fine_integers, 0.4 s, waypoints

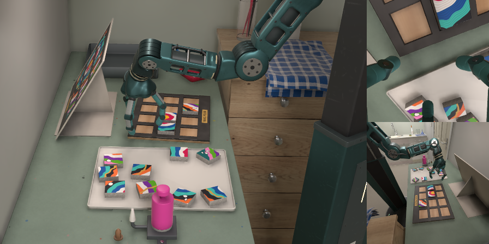R 346 374 79, -6 -3 -100, -100 -6 6, 87, tips 0 -52 153, 45 26 153, -45 26 153. Base. Camera -825 1038 850, 71 -50 -50, -55 -83 5
34629,37447,7868,22372,-21140,-270,8719,0,-5162,15270,4522,2611,15287,-4491,2593,15280,0,0,0

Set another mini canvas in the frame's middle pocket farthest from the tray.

29195,47503,6745,26140,-15043,-6916,8716,0,-5177,15270,4496,2622,15283,-4515,2634,15294,10,0,0
